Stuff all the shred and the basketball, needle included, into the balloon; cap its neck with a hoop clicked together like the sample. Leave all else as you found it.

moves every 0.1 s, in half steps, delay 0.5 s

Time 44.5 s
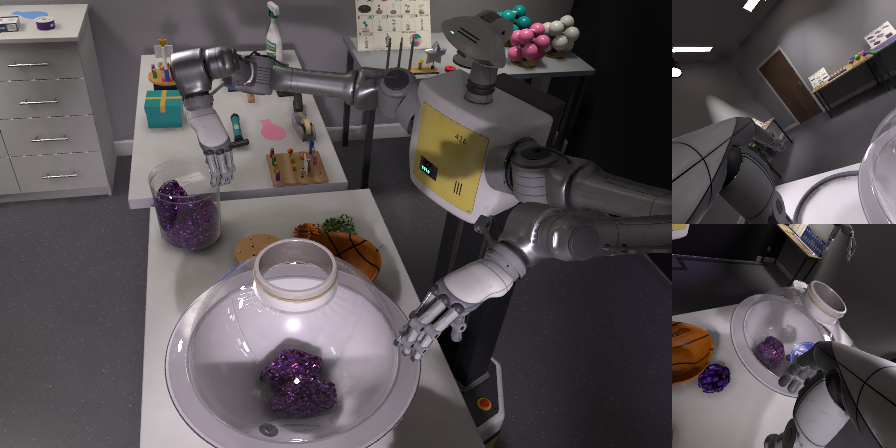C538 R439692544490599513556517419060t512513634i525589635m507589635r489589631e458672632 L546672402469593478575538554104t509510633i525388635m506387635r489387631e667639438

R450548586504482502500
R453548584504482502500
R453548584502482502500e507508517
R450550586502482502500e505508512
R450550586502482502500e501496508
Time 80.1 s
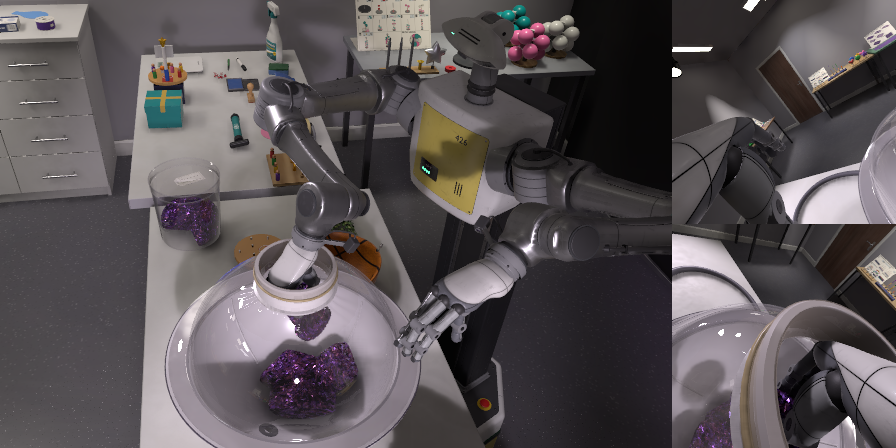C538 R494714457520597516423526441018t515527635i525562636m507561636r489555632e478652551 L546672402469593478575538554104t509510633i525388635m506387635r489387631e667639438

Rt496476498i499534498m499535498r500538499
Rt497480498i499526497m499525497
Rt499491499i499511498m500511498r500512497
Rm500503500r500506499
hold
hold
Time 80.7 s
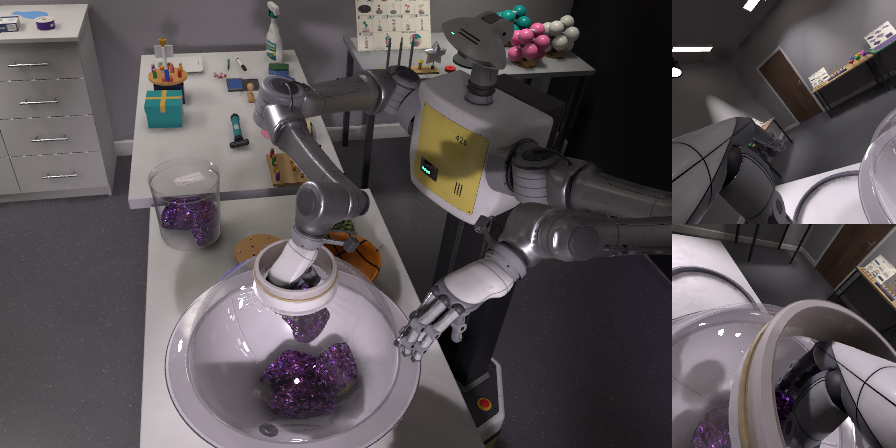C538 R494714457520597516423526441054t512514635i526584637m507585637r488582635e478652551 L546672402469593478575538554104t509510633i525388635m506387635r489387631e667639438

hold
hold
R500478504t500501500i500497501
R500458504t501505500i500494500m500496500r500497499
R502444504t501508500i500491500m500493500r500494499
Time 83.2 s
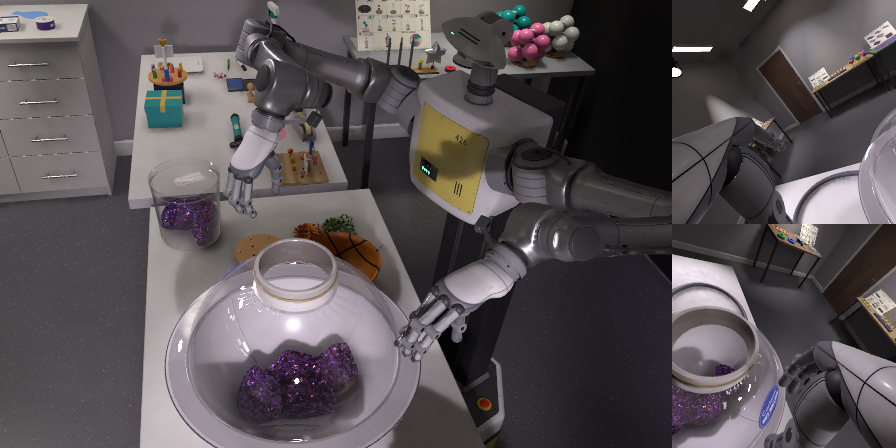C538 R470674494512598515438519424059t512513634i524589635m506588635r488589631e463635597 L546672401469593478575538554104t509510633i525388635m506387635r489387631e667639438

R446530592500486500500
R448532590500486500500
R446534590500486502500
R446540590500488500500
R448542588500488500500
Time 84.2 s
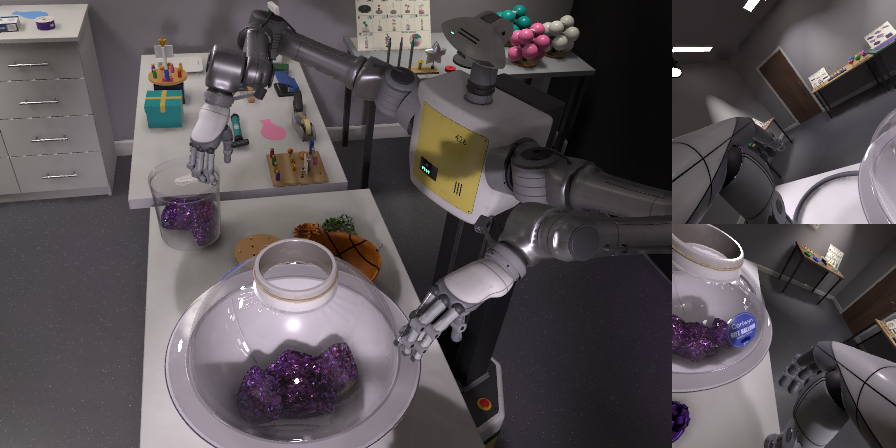C538 R441690541507599515460517410059t512513634i524589635m506588635r488589631e465647645 L546672402469593478575538554104t509510633i525388635m506387635r489387631e667639438

R451546584502488498500
R451546584502488500500
R450546586502488500500
R450546586502488500500
R451546584502488500500
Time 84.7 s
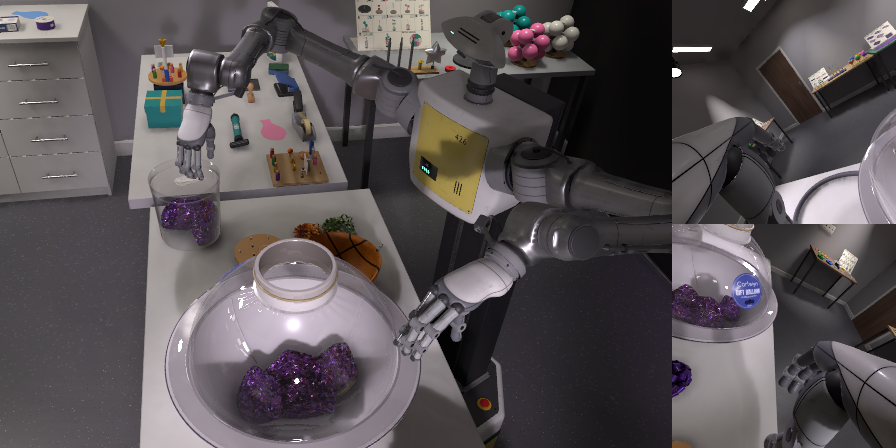C538 R428702564505598517471518406059t512513634i524589635m506588635r488589631e471650659 L546672402469593478575538554104t509510633i525388635m506387635r489387631e667639438

R453546584502488500500
R453546584502488500500e500512502
R453546584502488500500
R453544582502488502500
R455542576502488500500
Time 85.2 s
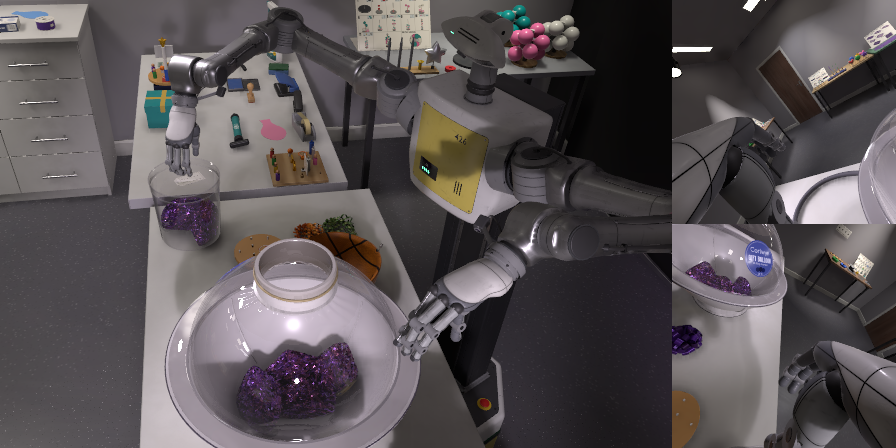C538 R414714586503598519482519404059t512513634i524589635m506588635r488589631e474653666 L546672402469593478575538554104t509510633i525388635m506387635r489387631e667639438

R462536567502490500500
R474526548502494500500
R485514531502496502500
R495504514
R500498504
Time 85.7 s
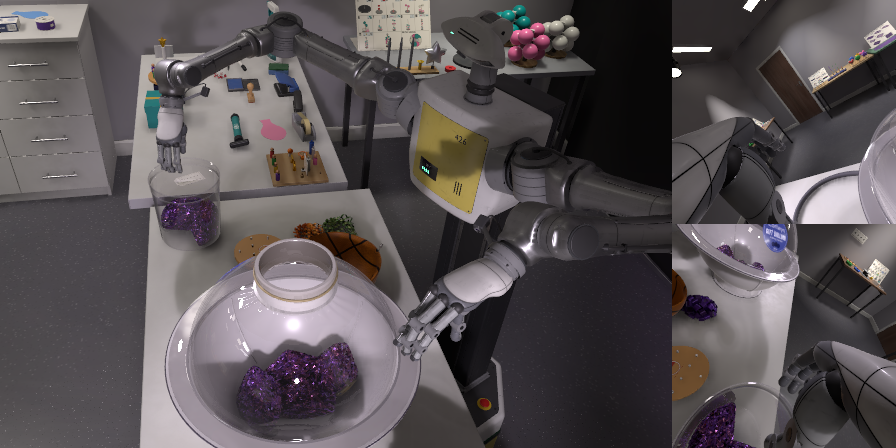C538 R401727608501598520492520402059t512513634i524589635m506588635r488589631e473658666 L546671402469593478575538554104t509510633i525388635m506387635r489387631e667639438

R502498500
hold
hold
hold
hold
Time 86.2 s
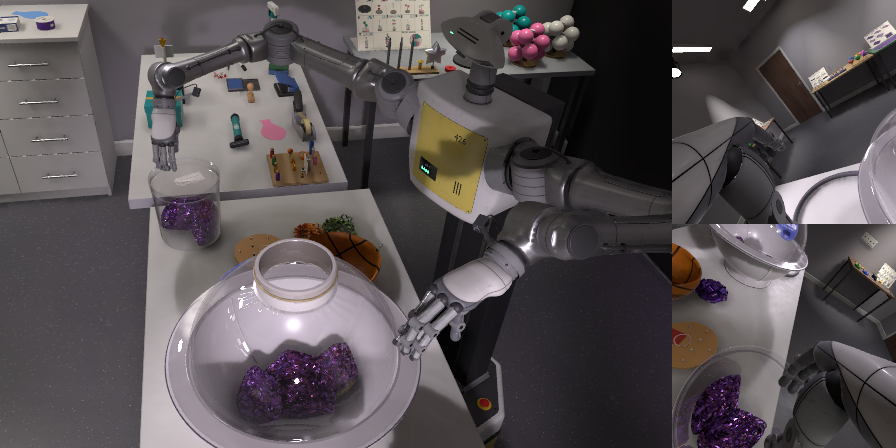C538 R396732617500598521497521402059t512513634i524589635m506588635r488589631e472661664 L546671402470593478575538554104t509510633i525388635m506387635r489387631e667639438

R504496498
hold
hold
hold
R503512512514500497500t499497500i500503500m500504500r500503500
R506526525529500494500t499493500i500507500m500507500r500507500
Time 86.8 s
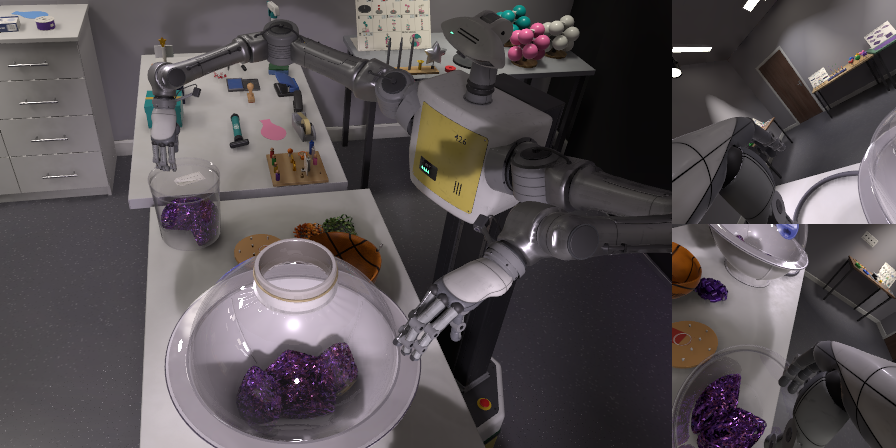C538 R396732617500598521497521402059t512513634i524589635m506588635r488589631e472661664 L546671402470593478575538554104t509510633i525388635m506387635r489387631e667639438

R507538531535500493500t498491500i500509500m500510500r500510500
R508546529535500495500r500507500
R506562521524498496500e482522472
R505578510514498499500e482530474
R504586504
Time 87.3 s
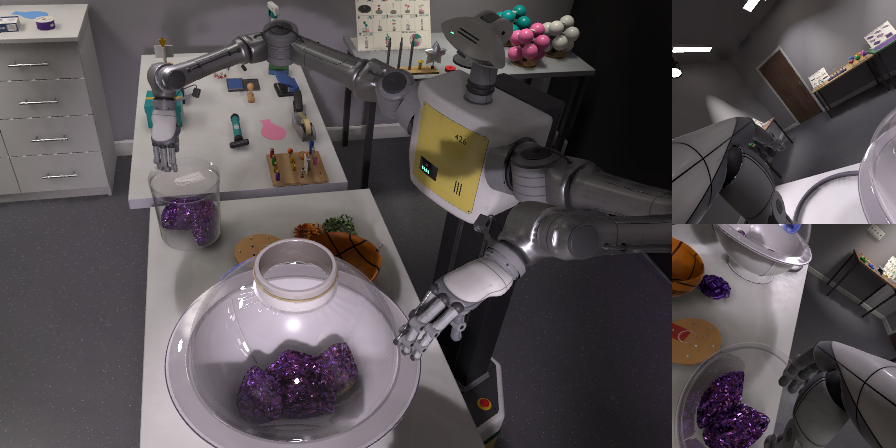C538 R397735620502595530497530405065t512510634i524592635m506592635r488592631e471662663 L546671402469593478575538554104t509510633i525388635m506387635r489387631e667639438

R504588502
R502586500
R502586500
R502584500
R504584500
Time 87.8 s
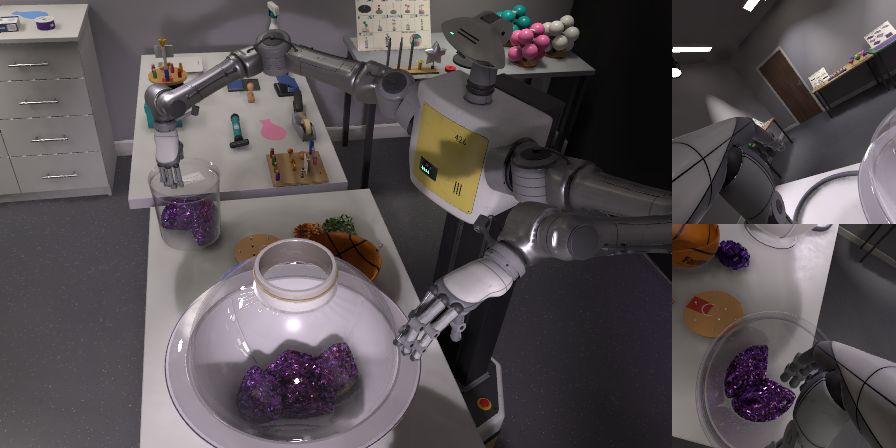C538 R397752625505588547499548412079t511503634i524598635m506599635r488599631e467668657 L546672402470593478575538554104t509510633i525388635m506387635r489387631e667640438

R502582500e491550467
R502578500e493548465
R502558500
R504538502
R504516502
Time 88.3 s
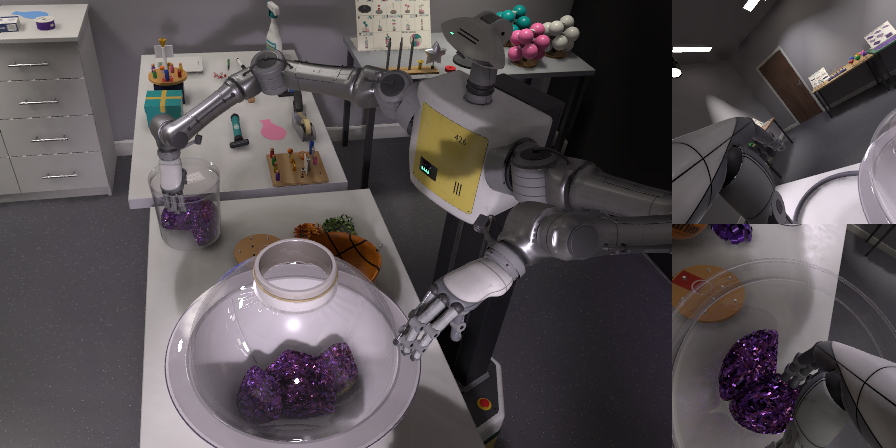C538 R397775625505588547499547412079t511503634i524598635m506599635r488599631e465682652 L546671402469593478575538554104t509510633i525388635m506387635r489387631e667640438

hold
hold
hold
Rt500502500i500497500m500498500r500499500
Rt501505500i500494500m500495500r500495500
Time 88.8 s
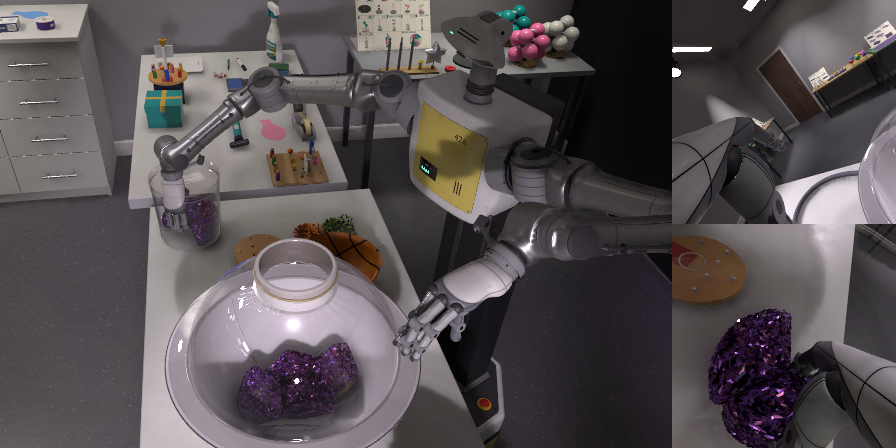C538 R398789625505588547499547412079t511504634i524598635m506599635r488599631e464690647 L546672402470593478575538554104t509510633i525388635m506387635r489387631e667639438

R500498502t501509500i500491500m500491500r500492500
Rt502511500i500490500m500489500r500490500
R502498500t502511500i500489500m500489500r500489500
Rt502511500i500488500m500489500r500488500
Rt502510500i500488500m500489500r500488500
Rt502510500i500488500m500488500r500488500
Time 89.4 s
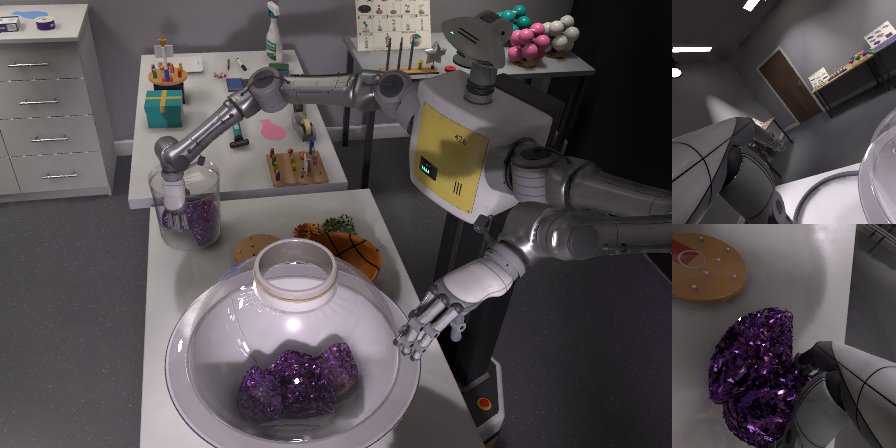C538 R397789625505588547499547412070t512507634i524593635m506595635r488595631e464690647 L546671402470593478575538554104t509510633i525388635m506387635r489387631e667639438

Rt502510500i500488500m500488500r500488500
Rt502510500i500488500m500488500r500488500
Rt502511500i500494500m500494500r500493499
Rt500501500i500494500m500494500r500493499
Rt501506499i500494499m500497499r500492499
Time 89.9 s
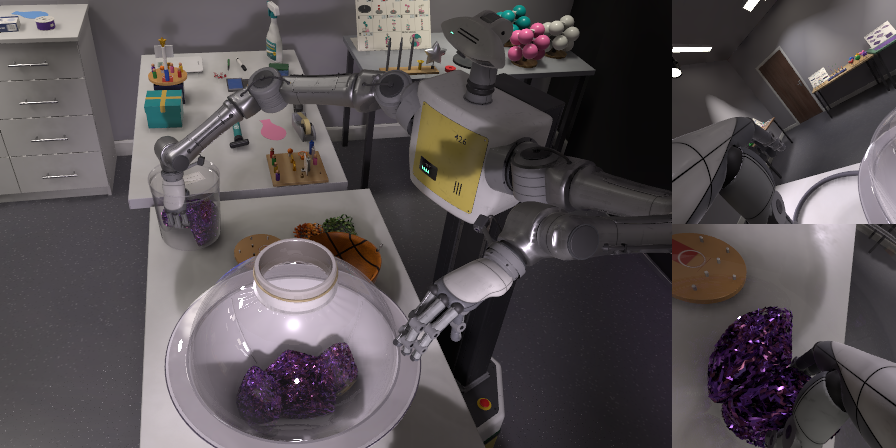C538 R397789625505588547499547412041t514520634i525577636m506578636r488579632e464690647 L546671402469593478575538554104t509510633i525388635m506387635r489387631e667639438

Rt501515497i499489497m500493498r500490500
Rt503525494i498486495m500492497
Rt502524493i498486495
Rt502520494m500494498r500495499
Rt501518494i499489496r500495499
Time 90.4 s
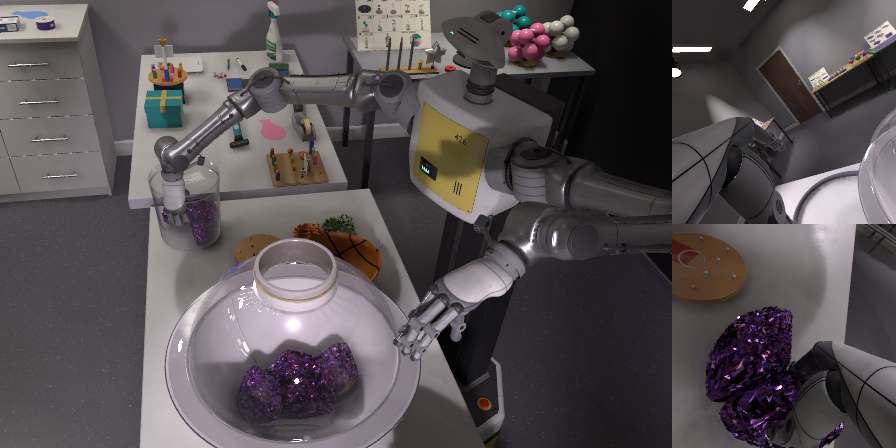C538 R397789625505588547499547412027t514524635i525567636m506567636r488567632e464690647 L546671402469593478575538554104t509510633i525388635m506387635r489387631e667639438

Rt501517494
R502500500t501518494i498488496m499494498r500495499
Rt501518495
Rt501517495r501493497
R502498502t501516495i499489496
Rt501514496i499491497
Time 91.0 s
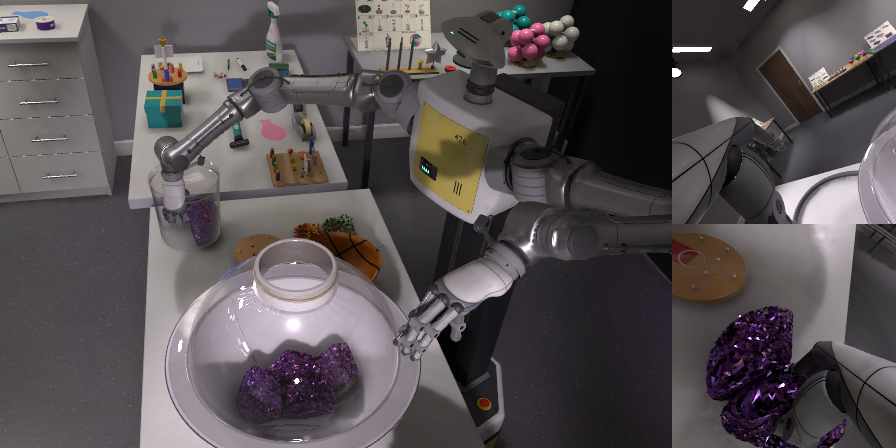C538 R397789625505588547499547412011t516534633i525561635m507562635r488561633e464690647 L546671402470593478575538554104t509510633i525388635m506387635r489387631e667639438

R502496502t501512497i499492498m500496499r500496498
R502494500t501510498i499493498m500497499r500497499
R502492500t501509498
Rt501508498i500494498m500497499r500498499
R502494502t501507499i499495499
R502494500t501507499i499496499m500498500
R502494500t501506499i499496499r500498499
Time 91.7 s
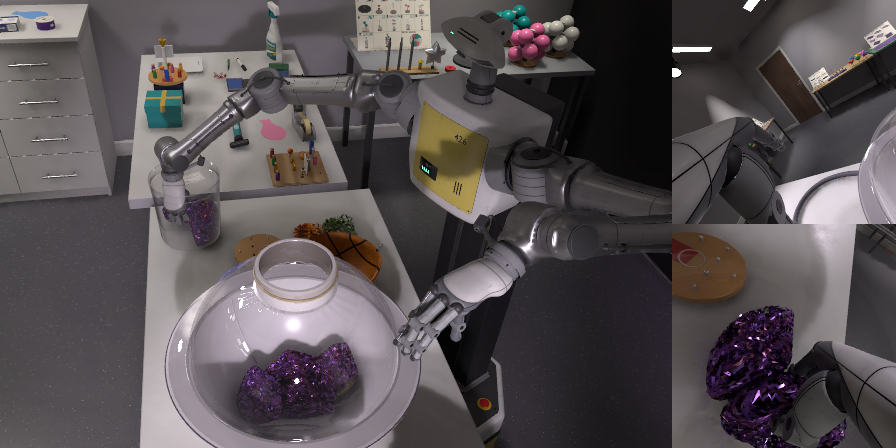C538 R397789625505588547499547412012t516532634i525561636m506561635r489559632e464690647 L546671402469593478575538554104t509510633i525388635m506387635r489387631e667639438

R502494500
hold
R504494500t501507499r500498499
R504492500
R502484500t501507499
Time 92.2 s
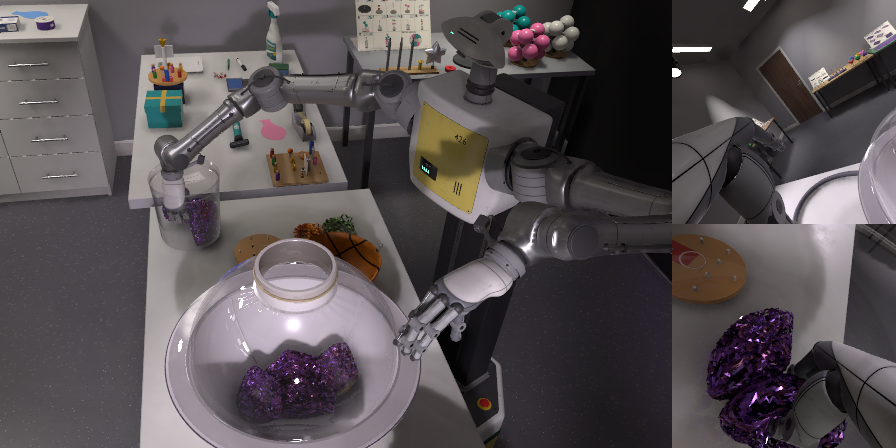C538 R397788625505588547499547412016t515528635i525561636m506561636r489559632e464689648 L546671402470593478575538554104t509510633i525388635m506387635r489387631e667639438

R502472500
R504446498t501507499i500497499
R504422498
R504406496e500444518
R505398494
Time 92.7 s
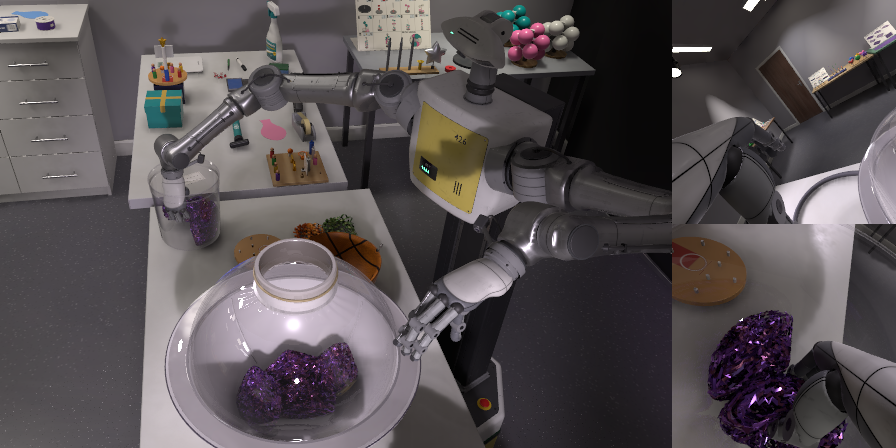C538 R398787625505588547499547412017t515527635i525561636m506561636r489560632e464688649 L546671402470593478575538554104t509510633i525388635m506387635r489387631e667639438

R505396494r500499499
R505394494
R504396496
R505396494r500499500
R505394494
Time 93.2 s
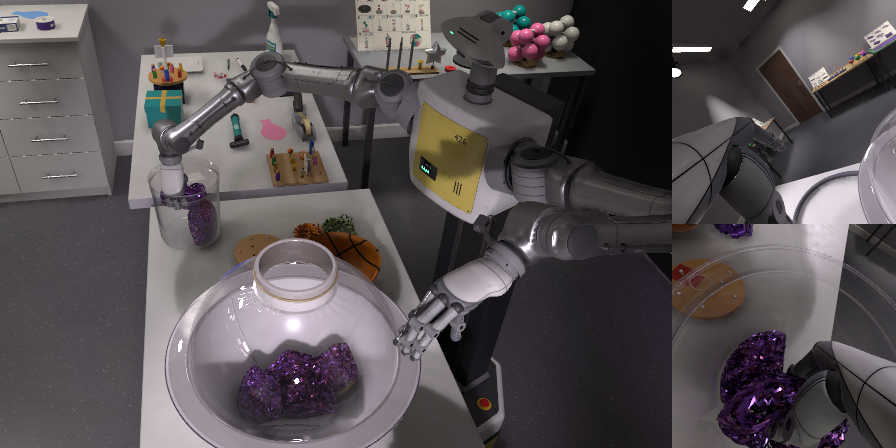C538 R398770624504588547499547412018t515527635i526561636m506561636r489560632e466675655 L546671402470593478575538554104t509510633i525388635m506387635r489387631e667639438

R505394494e504458500
R504400496e502460496
R504408496r500498499
R504430496
R504454498
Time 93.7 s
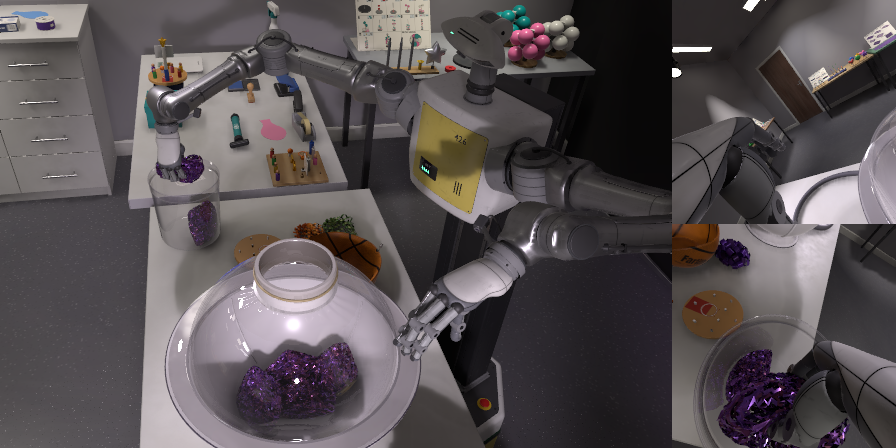C538 R399743623504588547499547412018t515527635i526561636m506561636r489561632e469663660 L546671402470593478575538554104t509510633i525388635m506387635r489387631e667639438

R502478500
hold
hold
hold
R523478466498502500500
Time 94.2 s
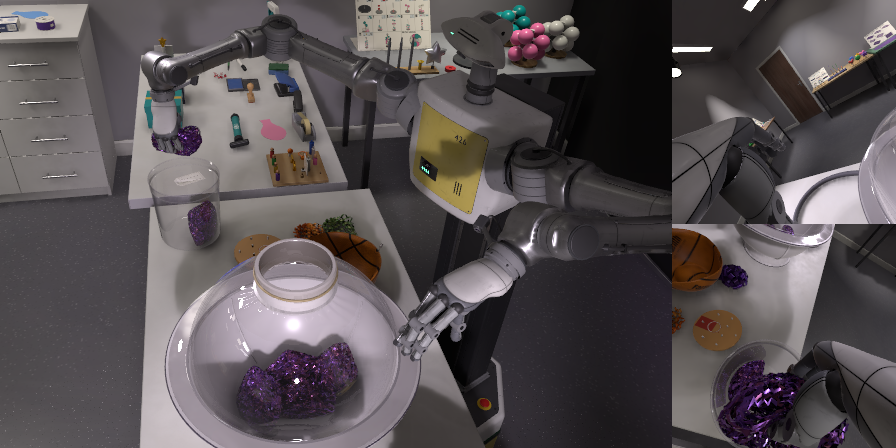C538 R399720622504588547499547412018t515527635i526561636m506561636r489560632e471655661 L546671402469593478575538554104t509510633i525388635m506387635r489387631e667640438

R544458432494502501500
R554446414492502501500
R554446414492502501500
R552446412492504501500e497480488
R552448414492504501500
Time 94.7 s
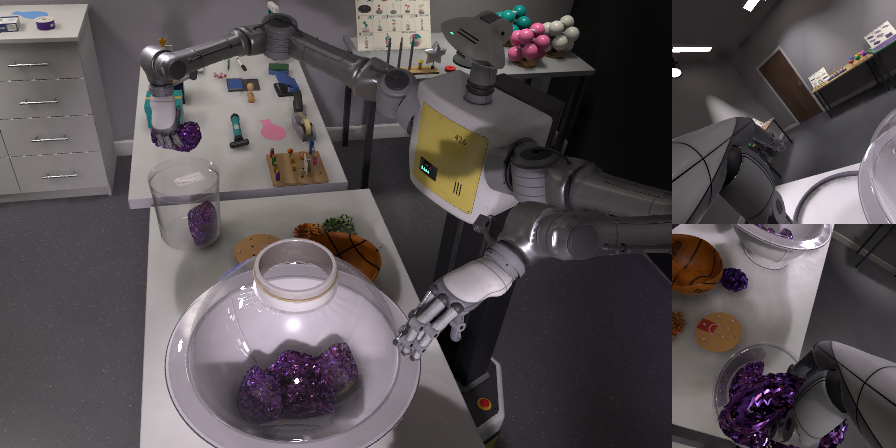C538 R399719621505588547499547412018t515527635i526561636m506561636r489560632e471655661 L546671402470593478575538554104t509510633i525388635m506387635r489387631e667640438

R552450414492502501500
R551450416492502499500
R551448416492504499500
R551448416490504501500
R551448416490502501500e487484467
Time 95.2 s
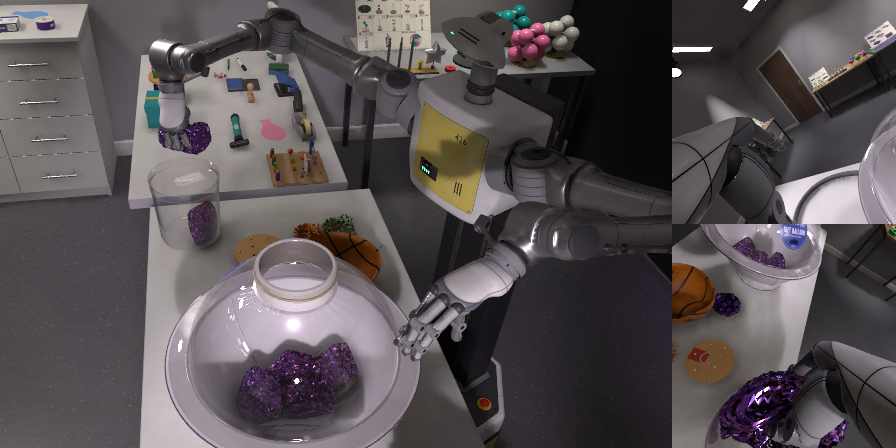C538 R412706598504591541496542409018t515527635i526561636m506561636r489560632e471649660 L546671402469593478575538554104t509510633i525388635m506387635r489387631e667639438

R551450416492502501500e485482461
R551450416492502501500
R551450416492502501500
R551448416492502501500
R551450416492502501500
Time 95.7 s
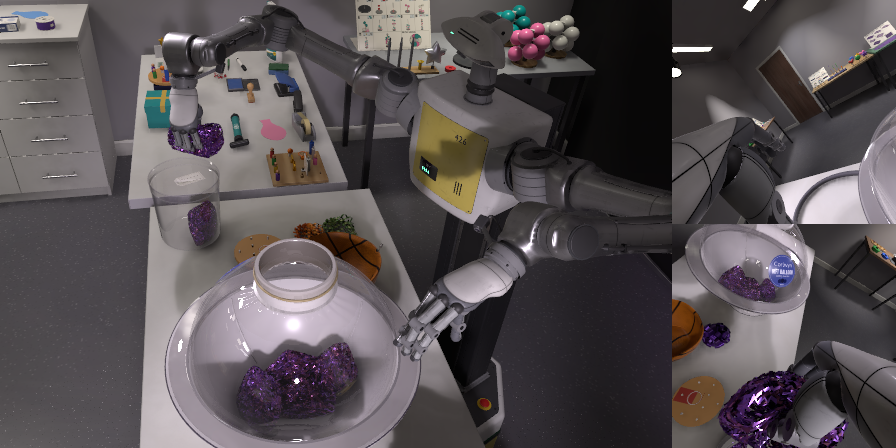C538 R425693575504594535493535407018t515527635i526561636m506561636r489560632e469646654 L546672402470593478575538554104t509510633i525388635m506387635r489387631e667639438

R551452416492504501500e485480439
R552454414492504501500e487480437
R554458414e488480429
R556462412494502499500e490480425
R556466412494502499500
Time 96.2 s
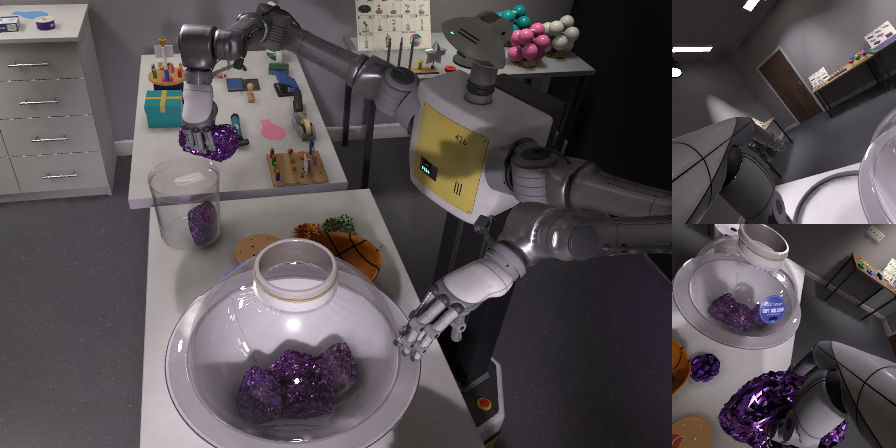C538 R438680552503596529491529405018t515527635i526561636m506561636r489560632e465642641 L546672402470593478575538554104t509510633i525388635m506387635r489387631e667639438

R556468412496502502500
R556470410496504502500
R558474411
R558480411498504500500e510480409
R558484411e516478405
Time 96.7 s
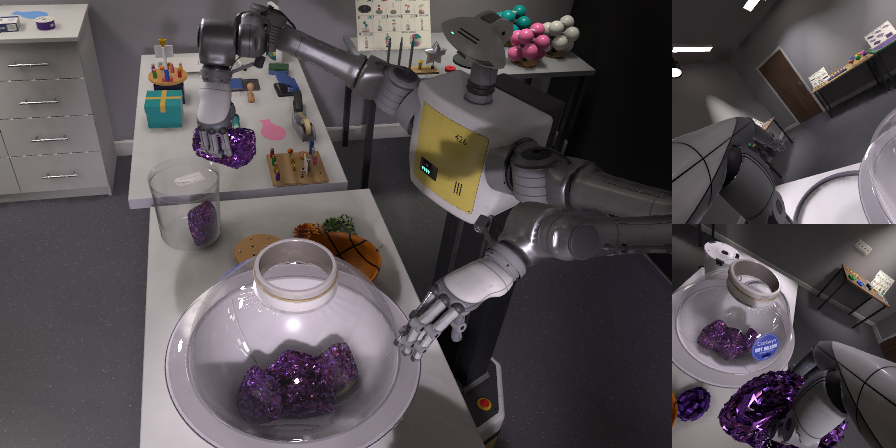C538 R452669528503597524488524404018t515527635i526561636m506561636r489560632e462636623 L546672402470593478575538554104t509510633i525388635m506387635r489387631e667639438

R558486409500502500500
R558490409500504500500
R558492409500504500500
R560492411502504500500
R560494411e549486400
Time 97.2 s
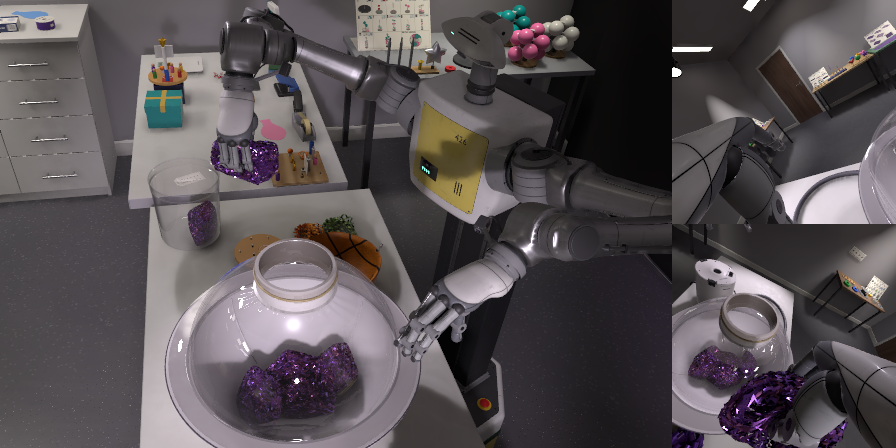C538 R466662503504597522485523404018t515527635i526561636m506561636r489560632e464631600 L546672402470593478575538554104t509510633i525388635m506387635r489387631e667639438

R558498411500502502500
R555514416500502502500
R548534428500504500500
R532562451
R516582473
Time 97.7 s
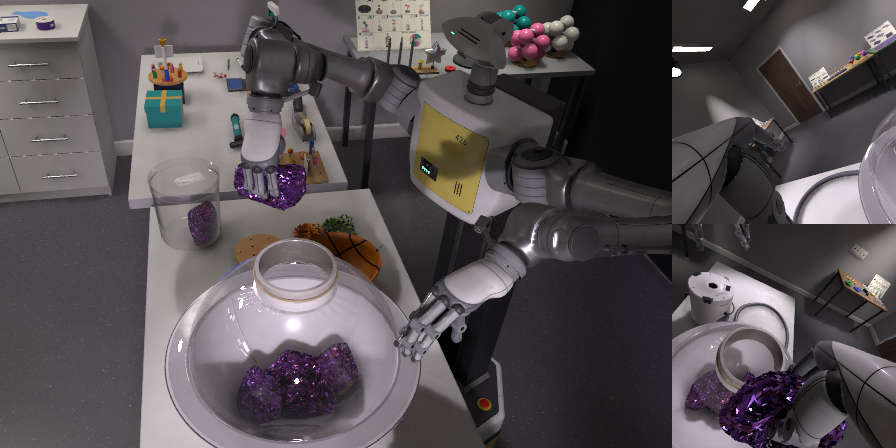C538 R482660478505597525483525405018t515527635i526561636m506561636r489560632e473627573 L546672402470593478575538554104t509510633i525388635m506387635r489387631e667639438

R505590492500500500500e489542489
R500592504
R499590506
R502594504
R502594502498500500500
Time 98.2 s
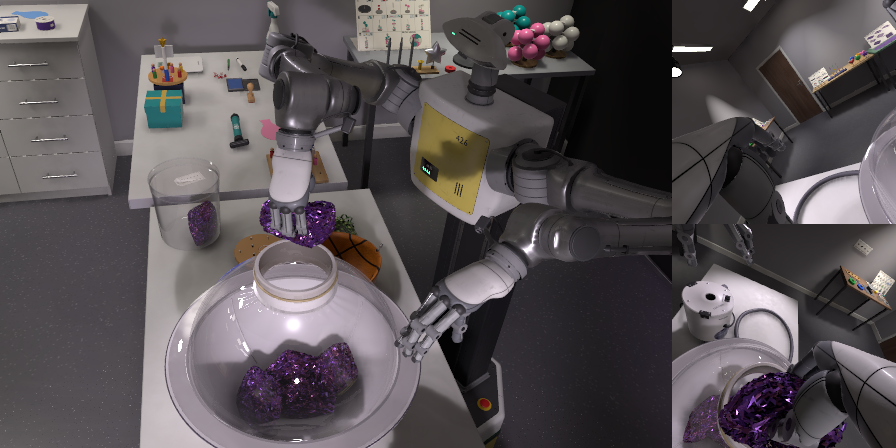C538 R494669459505596526480526406018t515527635i526561636m506561636r489560632e481632557 L546672401469593478575538554104t509510633i525388635m506387635r489387631e667639438

R502590504
R499584506e490544497
R499574506
R500552504
R502532504
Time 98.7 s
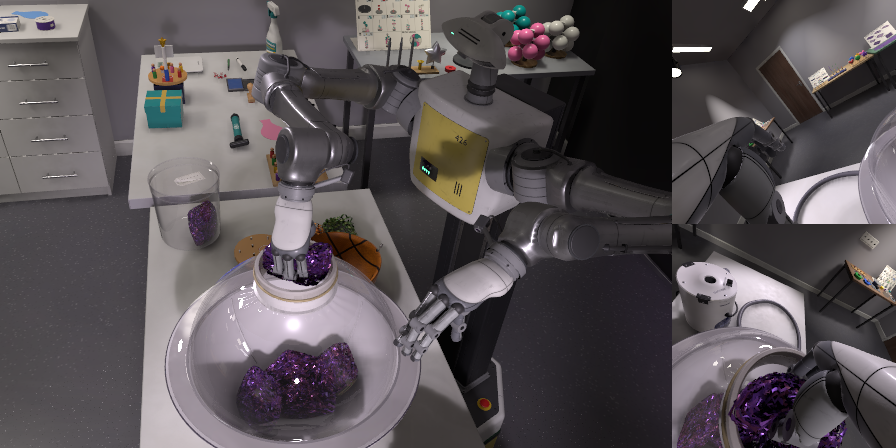C538 R494694458505596526480527406018t515527635i526561636m506561636r489560632e476644557 L546672402469593478575538554104t509510633i525388635m506387635r489387631e667639438

R502512502
hold
R502498504
hold
R500498504t501507499m500499499r500499500
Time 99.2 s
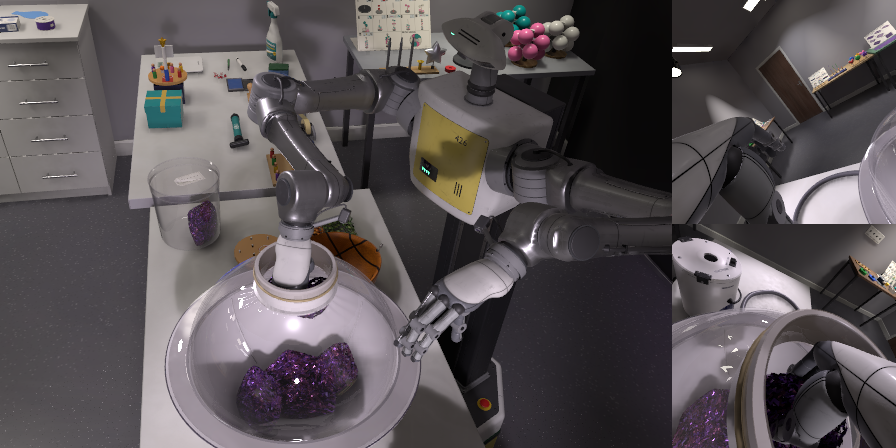C538 R494713458505596526481526406018t515527635i526561636m506561636r489560632e474653557 L546672402469593478575538554104t509510633i525388635m506387635r489387631e667640438

Rt500499500i500507501m501508501r500509501
Rt498485500i500525502m501524502r500524502
Rt496476499i500536500m500535500r500536500
Rt496477497i499531497m499528498r500529498
Rt498485498i499519497m499520497r500516498
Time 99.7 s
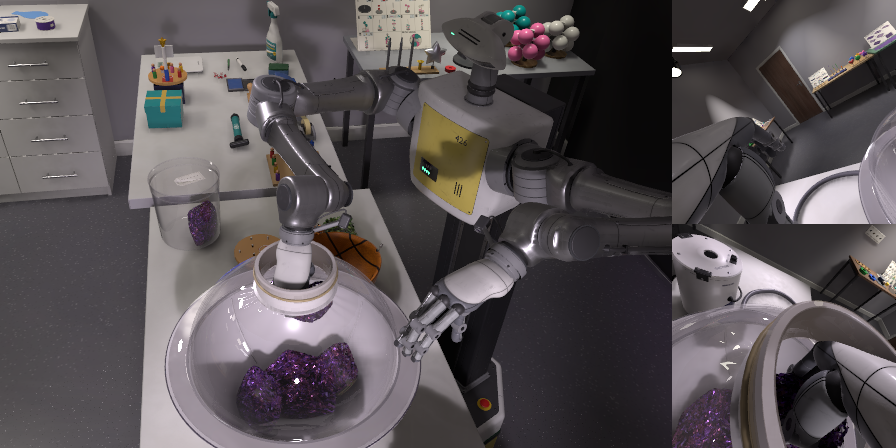C538 R494714458505597526480526405018t515527635i526561636m506561636r489561632e474653557 L546672402469593478575538554104t509510633i525388635m506387635r489387631e667640438

Rt499495499i499506499m500508499r500508498
Ri500501500m500503500
Rt500501500
Rt500501500
hold
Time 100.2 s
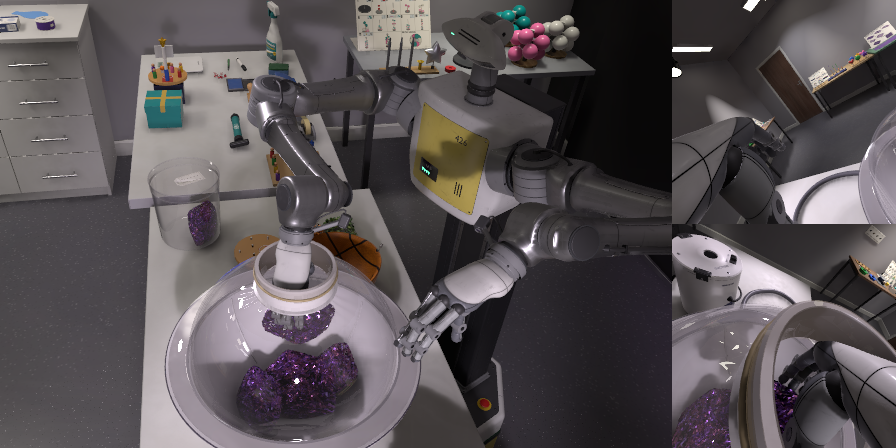C538 R494714458505597526480526405082t510501634i525600636m506598636r488598632e474653557 L546672402469593478575538554104t509510633i525388635m506387635r489387631e667640438

hold
hold
Rr500499500
R499498506
hold
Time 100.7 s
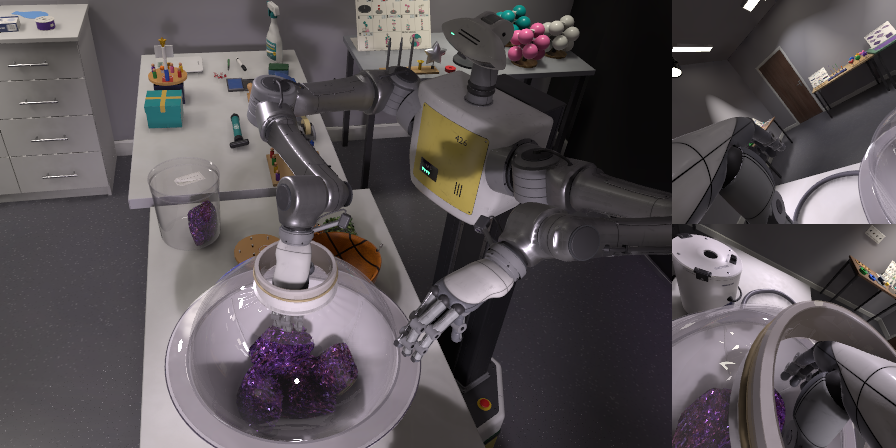C538 R494714458505597526480526405084t510501634i525601636m506602636r488602631e474653557 L546672402469593478575538554104t509510633i525388635m506387635r489387631e667640438

hold
hold
R502478504t501504500i500497500m500497500r500496500
R502458504t501507500i500494500m500493500r500492500
R500444504t502510500i500491500m500490500r500490500
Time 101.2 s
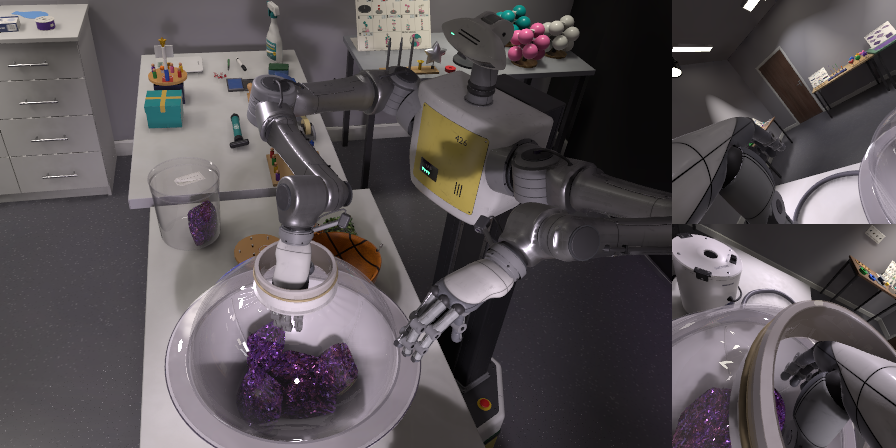C538 R494714459505597526480526405084t510501634i525601636m506602636r488602631e473653557 L546672402469593478575538554104t509510633i525388635m506387635r489387631e667640438

R500438504t501505500i500490500m500490500r500494500
R500420502t501505500i500496500m500495500r500496500e514456495
R500402502t500501500m500500499
R502392502t500508500i500498500m500499499
R499390506t501515499i499492499m500496499
